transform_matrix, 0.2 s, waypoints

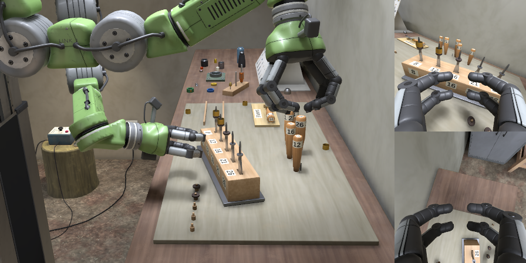R 592 -269 271, 11 -41 -91, -96 -26 0, 23, tips 18 -19 130, 18 19 131, -18 19 131, -18 -20 131. L 403 -13 107, 88 39 -28, 45 -87 19, 24, tips 18 20 131, 18 -20 131, -18 -20 130, -18 20 130. Base. Camera 472 -993 535, -7 92 -38, 100 6 -3
right matrix: 0.239 -0.965 0.110 0.592 -0.875 -0.263 -0.406 -0.269 0.420 0.001 -0.907 0.271; gripper: 0.023; thumb: 0.018 -0.019 0.130; index: 0.018 0.019 0.131; middle: -0.018 0.019 0.131; ring: -0.018 -0.020 0.131
left matrix: 0.169 0.448 0.878 0.403 0.292 -0.873 0.390 -0.013 0.941 0.190 -0.279 0.107; gripper: 0.024; thumb: 0.018 0.020 0.131; index: 0.018 -0.020 0.131; middle: -0.018 -0.020 0.130; ring: -0.018 0.020 0.130
base: 0.000 0.000 0.000

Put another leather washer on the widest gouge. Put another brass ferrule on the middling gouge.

right gripper: 0.022; thumb: 0.018 -0.019 0.131; middle: -0.018 0.019 0.130; ring: -0.018 -0.019 0.131
left matrix: 0.218 0.592 0.776 0.390 0.429 -0.772 0.468 0.032 0.877 0.231 -0.422 0.103; ring: -0.018 0.019 0.131
